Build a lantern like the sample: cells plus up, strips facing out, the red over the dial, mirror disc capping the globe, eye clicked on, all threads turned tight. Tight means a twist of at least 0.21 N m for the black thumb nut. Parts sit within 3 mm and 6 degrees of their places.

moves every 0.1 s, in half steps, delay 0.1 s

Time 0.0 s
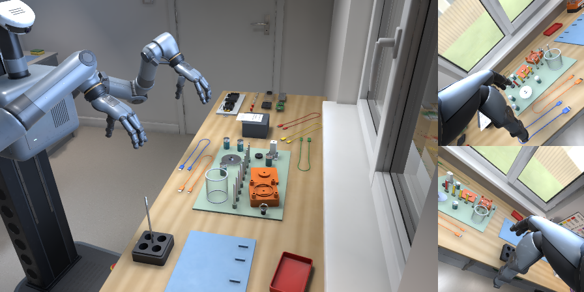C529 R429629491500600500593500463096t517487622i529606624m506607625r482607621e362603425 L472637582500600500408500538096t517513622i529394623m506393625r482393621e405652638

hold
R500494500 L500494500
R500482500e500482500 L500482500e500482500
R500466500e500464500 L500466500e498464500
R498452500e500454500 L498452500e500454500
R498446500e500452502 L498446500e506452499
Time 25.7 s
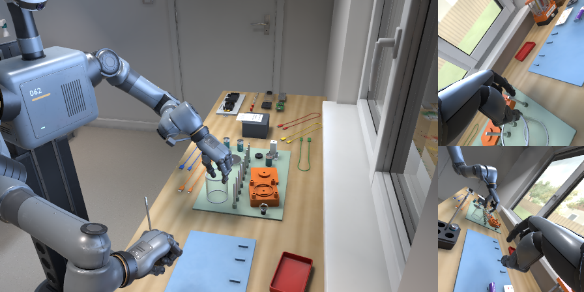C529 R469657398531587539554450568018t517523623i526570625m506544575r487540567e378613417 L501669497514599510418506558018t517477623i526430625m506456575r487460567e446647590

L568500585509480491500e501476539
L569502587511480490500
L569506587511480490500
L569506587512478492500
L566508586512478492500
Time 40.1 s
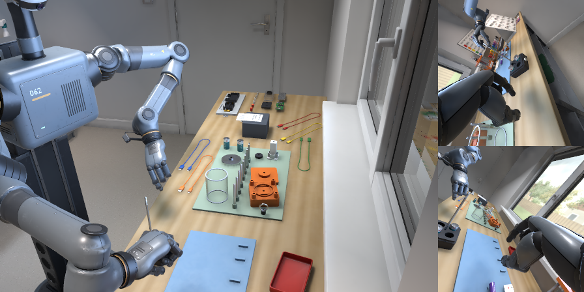C529 R469658398531587539554450567018t517523623i526570625m506544575r487540567e378613417 L453678502529595494486510599018t517477623i526430625m506456574r487460566e457604610

L550496589501498511500e443414557
L554498594501500511500
L559500594501500511500
L563500589500500509500
L551498569501500506500
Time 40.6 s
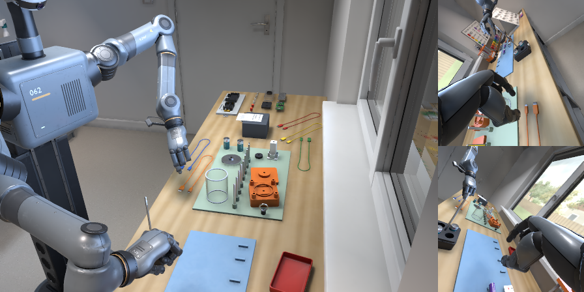C529 R469657398531587539554450568018t517523623i526570625m506544575r487540567e379613417 L467677526521598495484509598018t517477623i526430625m506456574r487460566e443581622

L530500543503500505500
L518502529
L514502524501500502500e488500508
L515502522499500503500e486504509
L517500521e486504509
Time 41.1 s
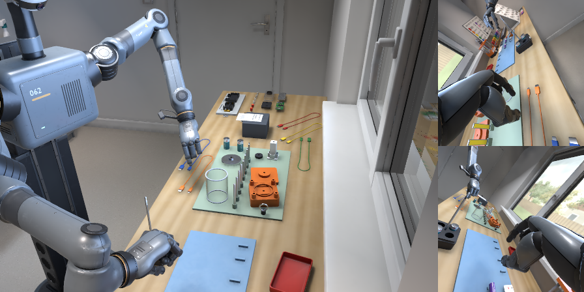C529 R469658398531587539554450568018t517523623i526570625m506544575r487540567e378614417 L475677537518598496484507598018t517477623i526430625m506456574r487460566e436576625

L515500522499500503500
L513500523
L520500528501500502500
L543500552501500506500
L564500576500500509500
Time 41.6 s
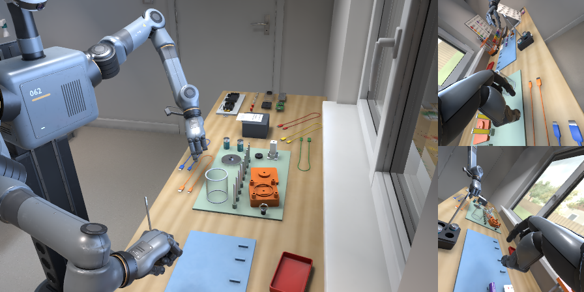C529 R469657398531587539554450568018t517523623i526570625m506544575r487540567e378614417 L480677543516599496484507598018t517477623i526430625m506456574r487460566e433576627

L573500587500500509500
L573500587502500508500
L574502584502500508500
L577502581502500508500
L579502580502500508500
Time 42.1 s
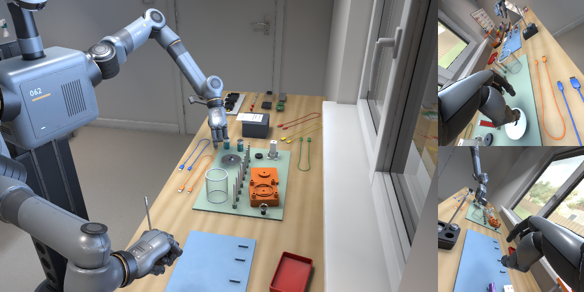C529 R469657398531587539554450568018t517523623i526570625m506544575r487540567e378614417 L499677566508600496484505599018t517477623i526430625m506456574r487460566e434576626

L578502578502500508500
L576502574502500508500
L567504565
L550504547502498504500
L530504530
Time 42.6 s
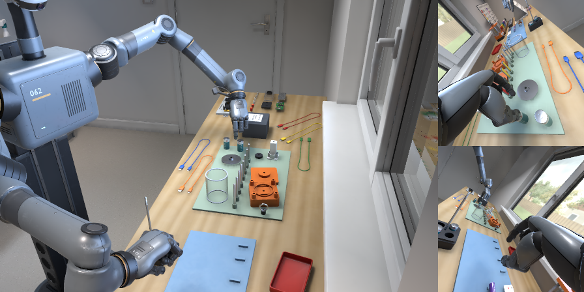C529 R469658398531587539554450568018t517523623i526570625m506544575r487540567e378614417 L518678585501600496484504599018t517477623i526430625m506456574r487460566e445581620

L513502514
hold
hold
hold
hold
L503512496
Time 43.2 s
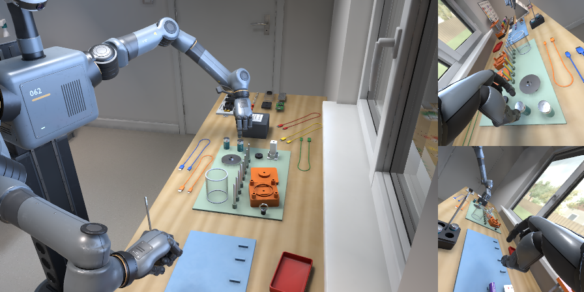C529 R469657398531587539554450568018t517523623i526570625m506544575r487540567e378614417 L521678588500600497483503598018t517477623i526430625m506456574r487460566e448583618

L505522496501500502500
L505532496
L504534498
L502532499
L500524500
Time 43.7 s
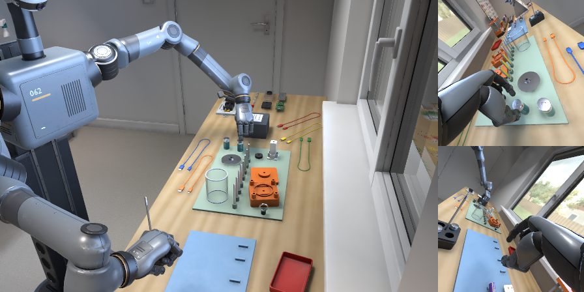C529 R469658398531587539554450568018t517523623i526570625m506544575r487540567e378614417 L522684587499600497483503599018t517477623i526430625m506456574r487460566e451586616

L500514500
hold
hold
Lt500499500i500501500
Lt500493500i499507500
Lt500489500i499511500
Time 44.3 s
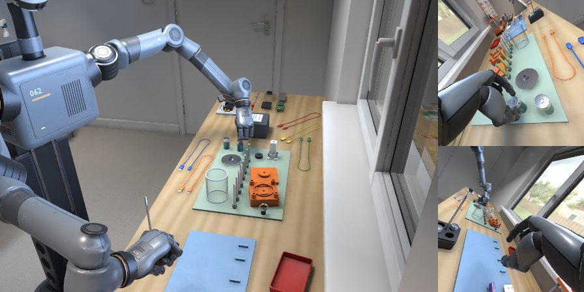C529 R469658398531587539554450568018t517523623i526570625m506544575r487540567e378614417 L522688587499600497483503598018t517477623i526430625m506456574r487460566e452588615

Lt500495500i500506500
Li500502499
Lt502493498i500506497m500500497r500500497
Lt502490497i499509496
Li499509497m500500497r500500497
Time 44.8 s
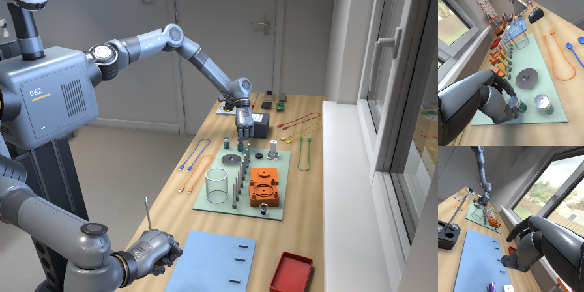C529 R469657398531587539554450568018t517523623i526570625m506544575r487540567e378614417 L522687587500600497483503598011t516472623i525435625m506456574r487460566e452588615

Lt501489497i499510497m500500497r500500497
Lm500500497r500500497
Lt502490498m500500497r500500497
L500496500t503490498m500500497r500500497
L500484500
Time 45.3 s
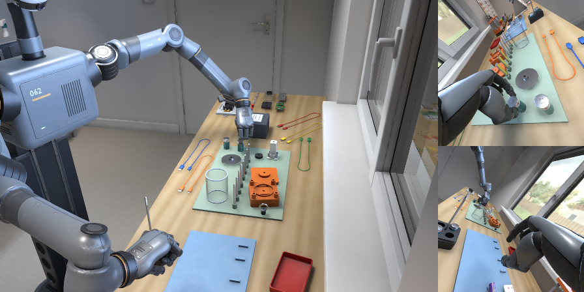C529 R469657398531587539554450568018t517523623i526570625m506544575r487540567e378614417 L522688587500600497483503598009t515471623i525435624m506456569r487460561e452588615

L498468496500502500500m500500497r500499498
L494446487500504500500
L489430472500506500500
L480428445498510501500m500499498r500499499
L471434423498514501500
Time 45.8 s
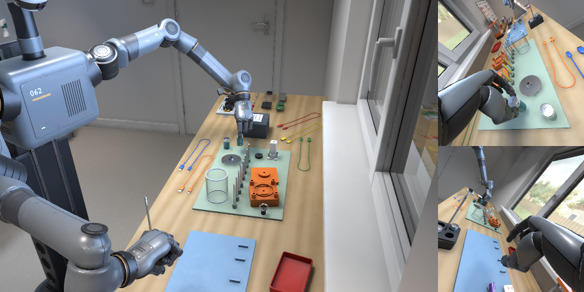C529 R469657398531587539554450568018t517523623i526570625m506544575r487540567e378614417 L521677584500600497485503599009t516471623i525435624m506456565r487459558e448583617

L467446409500516500500
L466456403500518500500
L465464399499520503500
L463470400499520503500
L460476399500520500500
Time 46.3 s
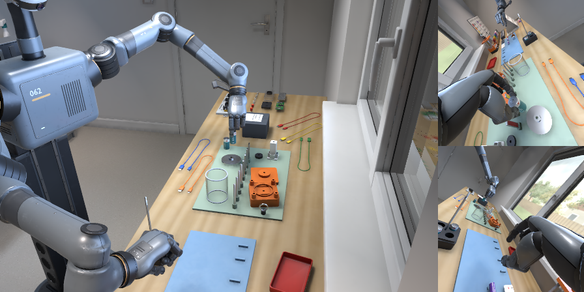C529 R469657398531587539554450568018t517523623i526570625m506544575r487540567e378614417 L512663560499600497501503600010t516471623i525435624m506455564r487458557e446578619

L461480397500520500500e525494474
L461482397498520501500e528494471
L461484397498520501500e532496465
L459490398500520500500
L459490398500520500500
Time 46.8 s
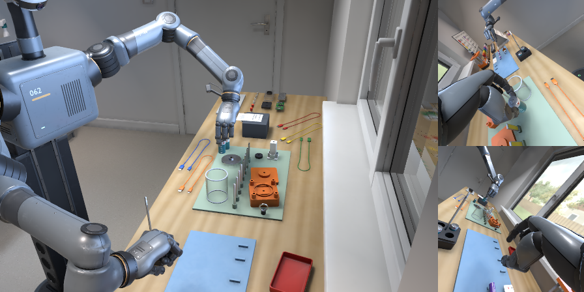C529 R469658398531587539554450568018t517523623i526570625m506544575r487540567e378613417 L502658532498600497519503598010t516471623i525435624m506455564r487458557e452577612

L457492398498520501500
L457494398498520501500
L457498398500520500500t504489498r500499499
L459498398499520498500
L457500397497520499500e533502422
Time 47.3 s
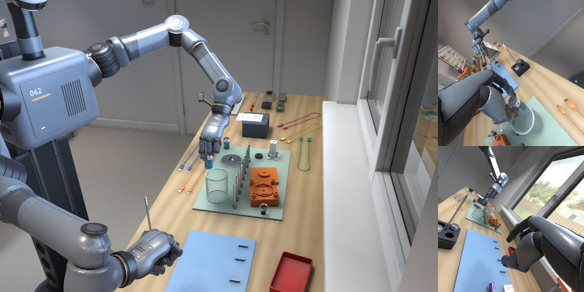C529 R469657398531587539554450568018t517523623i526570625m506544575r487540567e378614417 L490657505498600498537503593010t516471623i525435624m506455564r487458557e463578597

L457504397498520501500
L456506399500520500500
L456510399500520500500
L454510400499520498500
L453514403499520498500
